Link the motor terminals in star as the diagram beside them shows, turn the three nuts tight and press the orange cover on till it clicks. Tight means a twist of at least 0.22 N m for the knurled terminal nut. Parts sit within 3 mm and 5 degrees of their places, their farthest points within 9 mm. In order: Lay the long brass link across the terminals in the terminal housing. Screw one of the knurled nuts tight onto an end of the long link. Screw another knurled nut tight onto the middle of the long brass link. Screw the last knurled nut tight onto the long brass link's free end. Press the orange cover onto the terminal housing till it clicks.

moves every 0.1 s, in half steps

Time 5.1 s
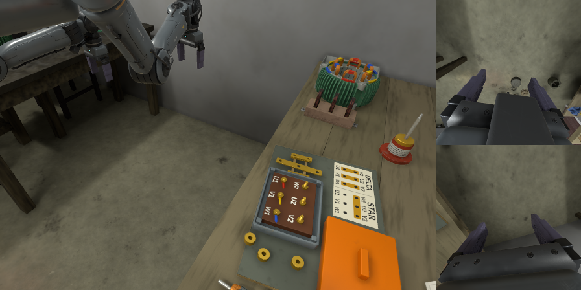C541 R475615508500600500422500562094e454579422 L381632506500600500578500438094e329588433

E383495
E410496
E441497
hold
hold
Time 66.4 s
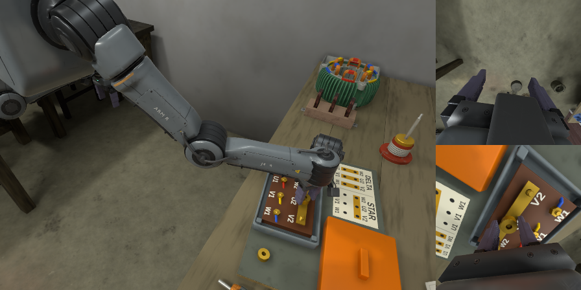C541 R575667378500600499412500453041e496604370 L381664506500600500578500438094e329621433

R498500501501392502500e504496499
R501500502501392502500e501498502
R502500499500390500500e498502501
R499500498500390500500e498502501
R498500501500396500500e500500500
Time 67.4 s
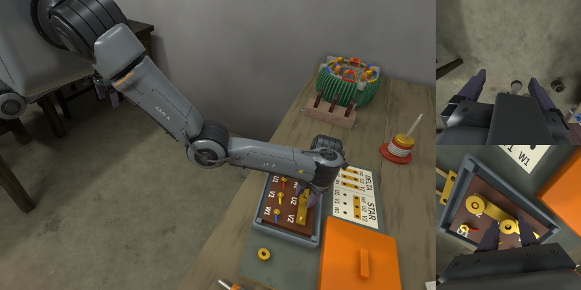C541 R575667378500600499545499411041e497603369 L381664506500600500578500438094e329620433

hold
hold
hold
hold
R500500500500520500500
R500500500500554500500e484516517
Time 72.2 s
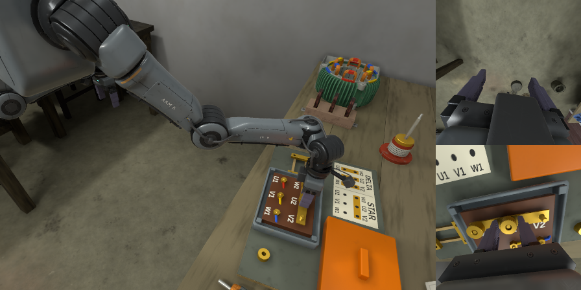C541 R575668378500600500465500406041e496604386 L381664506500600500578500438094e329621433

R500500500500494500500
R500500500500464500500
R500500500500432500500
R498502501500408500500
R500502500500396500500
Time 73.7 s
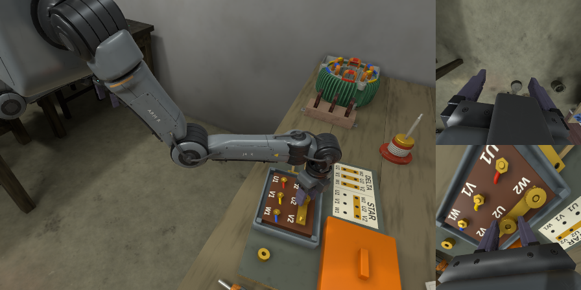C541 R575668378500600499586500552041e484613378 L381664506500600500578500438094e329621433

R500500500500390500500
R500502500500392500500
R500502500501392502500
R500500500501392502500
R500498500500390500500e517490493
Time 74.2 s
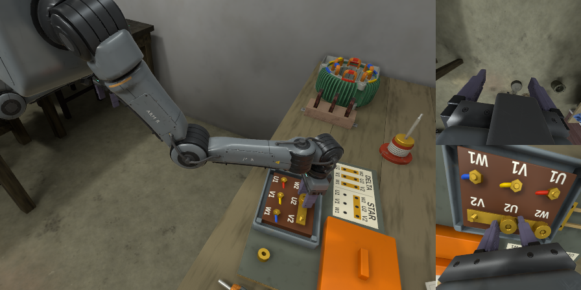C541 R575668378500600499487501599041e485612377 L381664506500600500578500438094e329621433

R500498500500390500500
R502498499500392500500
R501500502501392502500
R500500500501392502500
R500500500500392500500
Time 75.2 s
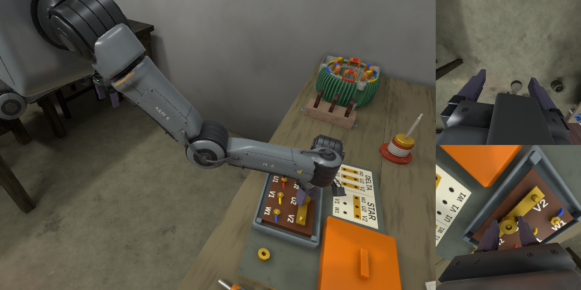C541 R575668378500600499422499437041e496604369 L381664506500600500578500438094e329620433

R500500500500392500500e498502501
R500500500500390500500e499502498
R500500500500392500500e498502501
R500500500500402500500e500500500
R500500500500418500460e503496497
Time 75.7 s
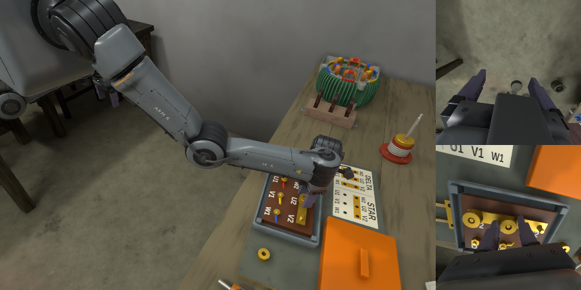C541 R575668378500600499512499401041e496604369 L381664506500600500578500438094e329621433

R500500500500452500500
hold
hold
hold
hold
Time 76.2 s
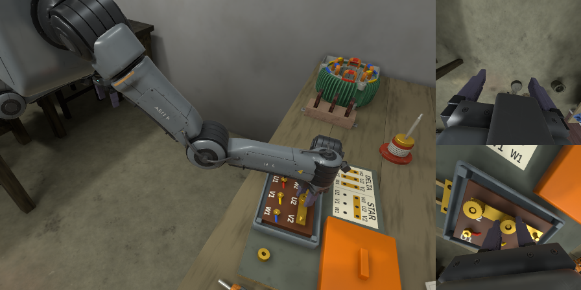C541 R575668378500600499532499405032e497603368 L381664506500600500578500438094e329620433

R500498500500506500500
R500500500502536499500
R502500499502570499500
R502500499502592499500
R502500499502606499500
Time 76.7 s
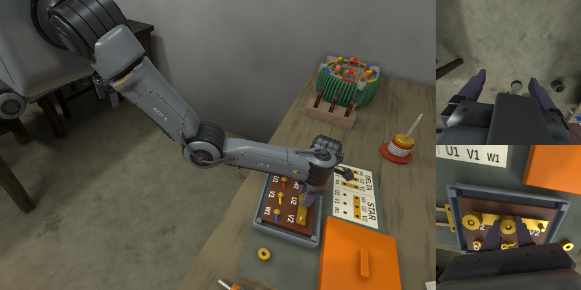C541 R575668378500600499486499401032e494606371 L381664506500600500578500438094e329620433

R502500499502612499500
R502500499501612498500
R502500499499612498500
R502500499499610498500
R502500499499610498500
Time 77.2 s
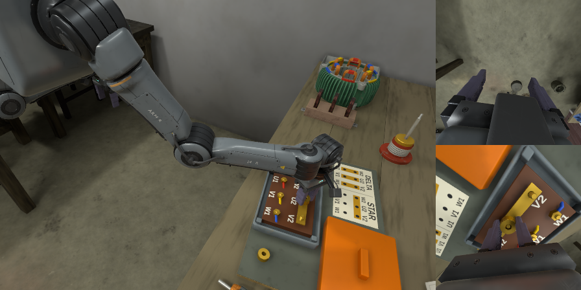C541 R575668378499600500406499465032e488611376 L381664506500600500578500438094e329620433

R502500499499610498500
R502500499499612498500
R502500499499612498500
R502500499499612498500
R502500499499610498500
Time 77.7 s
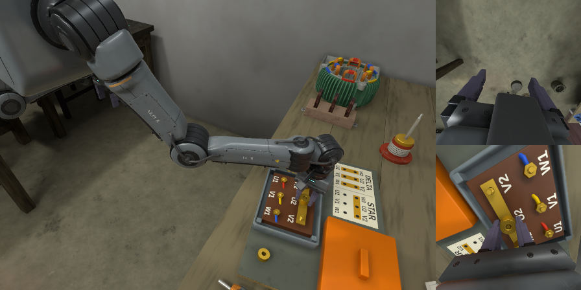C541 R575668378499600500418499557032e485612378 L381664506500600500578500438094e329620433

R502500499498610499500
R502500499498610499500
R500500500498612499500
R500500500498612499500
R500500500498612501500
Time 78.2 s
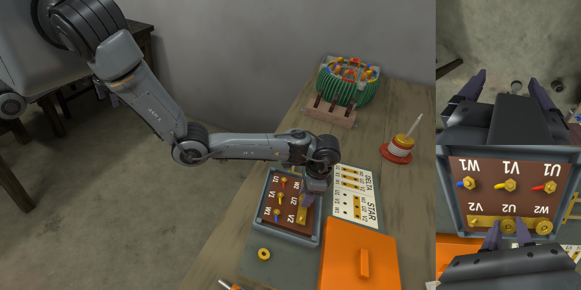C541 R575668378500600500522500598032e485612379 L381664506500600500578500438094e329620433

R500500500498610501500
R500500500498610501500e522484512
R500500500498612501500
R500500500498612501500
R500500500500610500500
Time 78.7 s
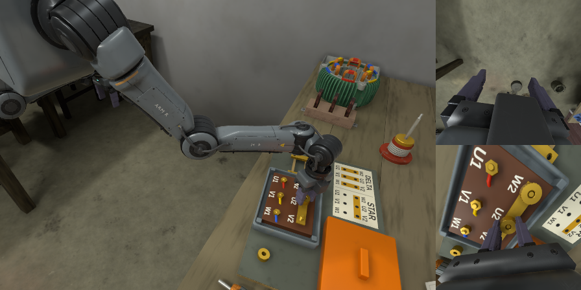C541 R575668378500600500596500527032e491608382 L381664506500600500578500438094e329620433

R502500499500610500500
R500500500500612500500
R500500500500612500500e520482517
R500500500500610500500e505496503
R500500500500610500500e502500499
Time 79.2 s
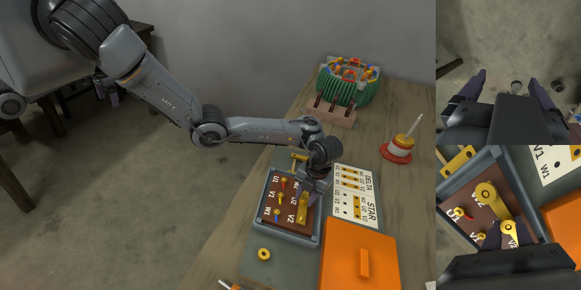C541 R575668378500600500570500428032e496604387 L381664506500600500578500438094e329620433

R500500500500612500500e502500499
R500500500500612500500e499500498
R502500499500610500500e500498500
R502500499500600500500e501500502
R502500499499582498500
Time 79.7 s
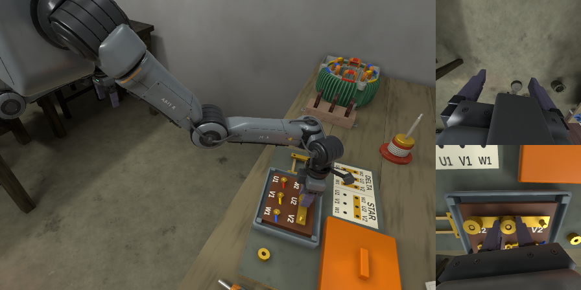C541 R575668378500600500474500403032e496603387 L381664506500600500578500438094e329620433

R500500500499550498500
hold
hold
R502500499500500500510
R502500499500500500509
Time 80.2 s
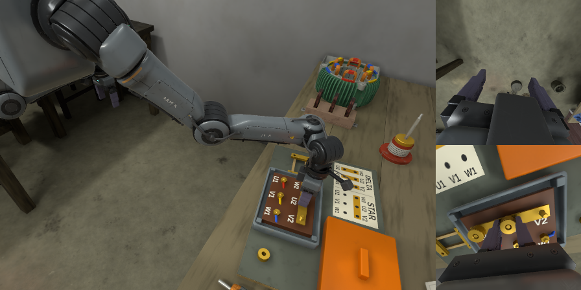C541 R575668378500600500453500412032e498602388 L381664506500600500578500438094e329621433

hold
hold
R500500500
hold
R500500500500494500500
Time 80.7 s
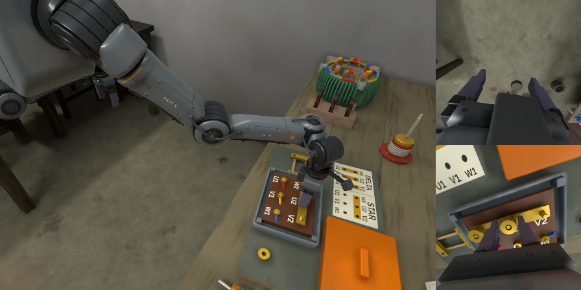C541 R575668378500600500453500412041e498602388 L381664506500600500578500438094e329621433

R500500500500466500500e485514486
R500500500500434500500
R498502499500412500500
R500500500500400500500
R500500500500396500500
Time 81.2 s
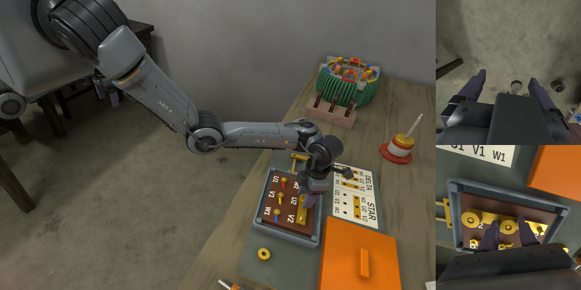C541 R575668378500600499516499401041e492607383 L381664506500600500578500438094e329620433

R500500500502396499500
R500500500502396499500
R500500500500396500500
R500500500500398500500
R500500500500398500500
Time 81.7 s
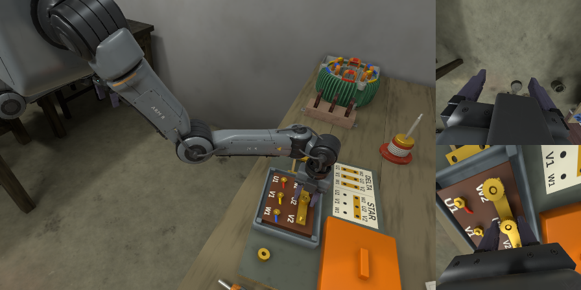C541 R575669378500600499588500452041e487611380 L381664506500600500578500438094e329620433

R502500499500396500500
R500500500501398502500
R500500500502406501500
R500500500502422499460
R500500500500456500500
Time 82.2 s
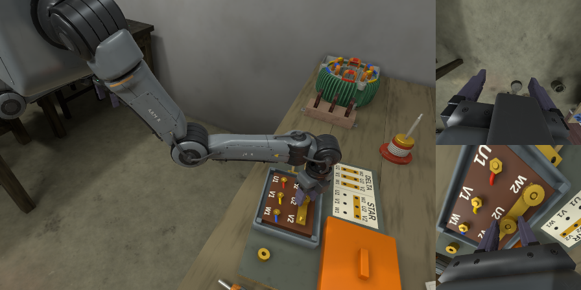C541 R575668378500600500587500549041e484613378 L381664506500600500578500438094e329620433

R500500500500486500500
hold
hold
hold
R500500500500506500500
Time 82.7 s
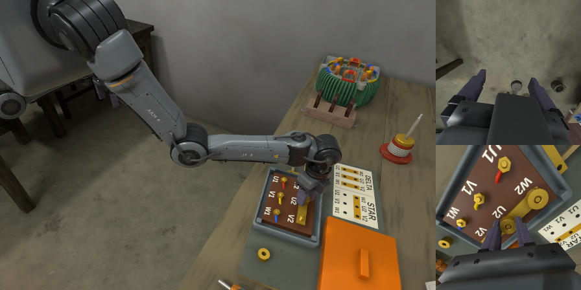C541 R575669378500600500584500554031e484613378 L381664506500600500578500438094e329620433

R500500500500532500500
R501500502500562500500
R501500502500582500500
R501500502500592500500
R500500500499598498500
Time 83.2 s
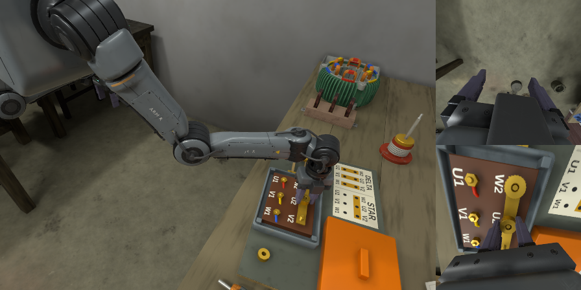C541 R575669378500600500599500489031e486612379 L381664506500600500578500438094e329620433

R500500500499598498500e508496506
R502500501499598498500
R502500501499598498500
R502500501499600498500
R502500499499602498500e514488512
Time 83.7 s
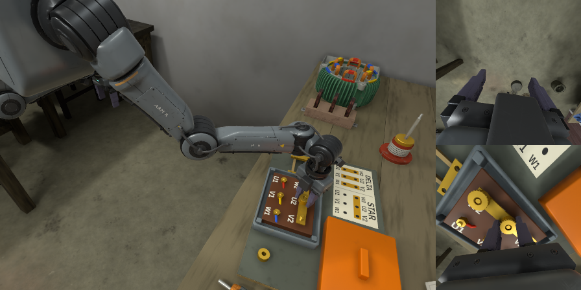C541 R575669378500600500551500414032e490609382 L381664506500600500578500438094e329621433

R500500500500602500500
R499500498498600501500
R500500500500594500500
R500500500500578500500
R500500500498544501500
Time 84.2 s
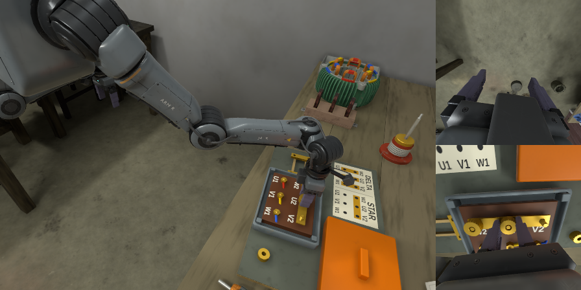C541 R575669378500600500475500403032e495604387 L381664506500600500578500438094e329620433

R500500500500518500500
R500500500500508500500
hold
R500500500500504500513
hold
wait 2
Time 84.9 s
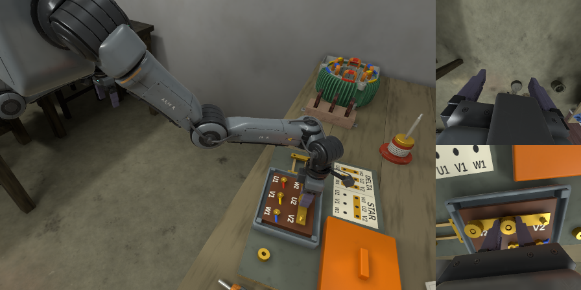C541 R575669378500600500471500404038e496604387 L381664506500600500578500438094e329620433

hold
hold
hold
Re509492508
Re520480523
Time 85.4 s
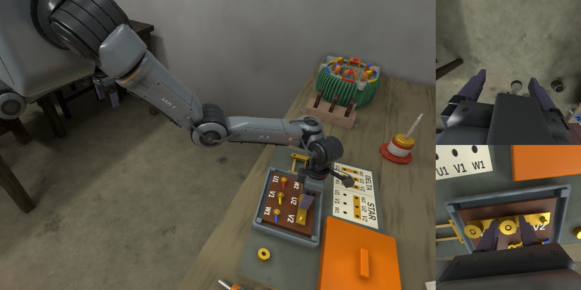C541 R575669378500600500470500405044e497603388 L381664506500600500578500438094e329620433

Re526470532
Re525466534
Re523466533
Re522468531
R500500500e521468529
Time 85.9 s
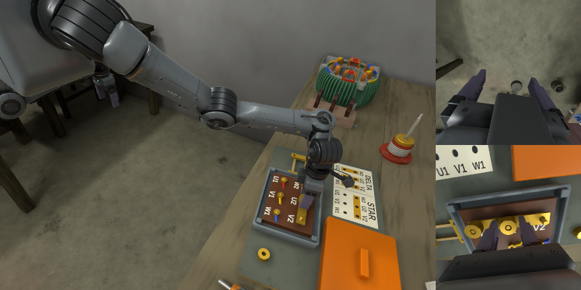C541 R575669378500600500470500405044e503594397 L381664506500600500578500438094e329621433

Re519466528
Re518464524
Re517464522
Re519464519
Re519462519
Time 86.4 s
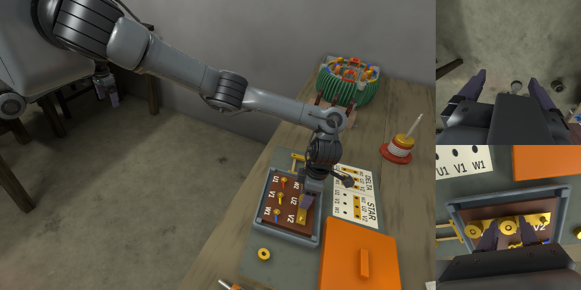C541 R575669378500600500470500405044e508585403 L381664506500600500578500438094e329620433

Re517462516
Re517460514
Re518458511
Re519458507
Re518456505
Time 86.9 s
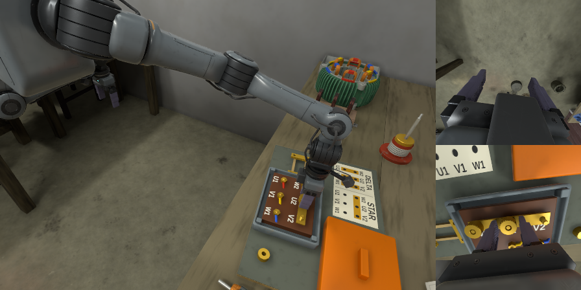C541 R575669378500600500470500405044e513573407 L381664506500600500578500438094e329620433

Re518454503
Re518454499
Re517452495
Re518452490
Re519452486
